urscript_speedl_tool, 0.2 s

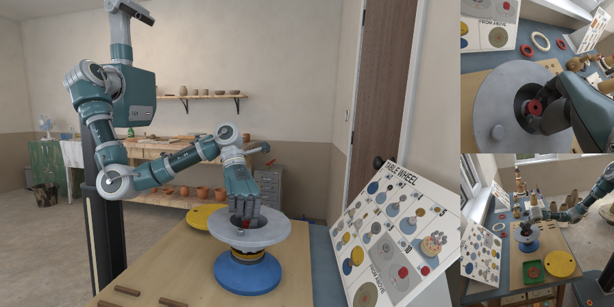R 44 259 523, 0 100 1, 32 1 -95, 13, tips 15 28 124, 15 68 126, 6 45 63, -10 43 56, -22 42 50. Base. Camera 400, 0 17 99, 100 -1 0

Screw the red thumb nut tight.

speedl(in_tool([-0.004, 0.001, -0.003, -0.01, -0.01, 1.82]), a=5)
rq_move(254)
set_thumb([0.000, 0.000, 0.000])
set_index([0.000, 0.000, 0.000])
set_middle([0.000, 0.000, 0.000])
set_ring([0.000, 0.000, 0.000])
set_little([0.000, 0.000, 0.000])
set_base([0.000, 0.000, 0.00])
